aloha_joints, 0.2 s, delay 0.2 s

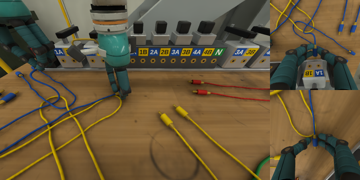R joints 91 25 -85 93 85 -77 62, 390 41 17, -1 0 -100, 90 43 -1, 19, tips 0 -19 146, 12 17 146, -12 17 146. L joints 90 72 -87 112 94 -74 -39, 419 246 85, -1 0 -100, 11 99 0, 6, tips 0 13 144, 12 -9 146, -12 -11 146. Torso joints 483. Base. Head 0 43. Camera 190 0 203, 73 0 -68, 0 -100 0
[1.567, 1.265, -1.514, 1.959, 1.641, -1.300, -0.675, 0.05, 0.000, 0.013, 0.144, 0.012, -0.009, 0.146, -0.012, -0.011, 0.146, 1.586, 0.428, -1.488, 1.623, 1.478, -1.350, 1.081, 0.15, 0.000, -0.019, 0.146, 0.012, 0.017, 0.146, -0.012, 0.017, 0.146, 0.483, 0.000, 0.000, 0.000, 0.001, 0.751]

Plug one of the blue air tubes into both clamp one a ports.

[1.569, 1.266, -1.512, 1.957, 1.642, -1.301, -0.678, 0.00, 0.000, -0.014, 0.129, 0.012, 0.011, 0.135, -0.012, 0.010, 0.135, 1.582, 0.424, -1.492, 1.618, 1.470, -1.344, 1.081, 0.00, 0.000, -0.013, 0.146, 0.012, 0.011, 0.146, -0.012, 0.009, 0.146, 0.482, 0.000, 0.000, 0.000, 0.002, 0.750]
